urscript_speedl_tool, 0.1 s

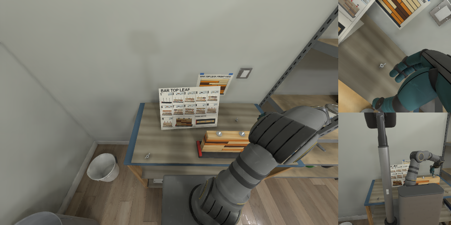R 502 488 367, 0 100 0, 6 0 100, 43, tips 17 11 105, 18 66 105, 3 67 105. Base. Head 0 47. Camera 713, 0 73 68, 100 0 0

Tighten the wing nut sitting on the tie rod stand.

speedl(in_tool([-0.040, -0.043, -0.001, 0.01, 0.02, -0.11]), a=5)
rq_move(137)
set_thumb([0.000, 0.000, 0.000])
set_index([0.000, 0.000, 0.000])
set_middle([0.000, 0.000, 0.000])
set_base([0.000, 0.000, 0.00])
set_head([0.00, 0.00])
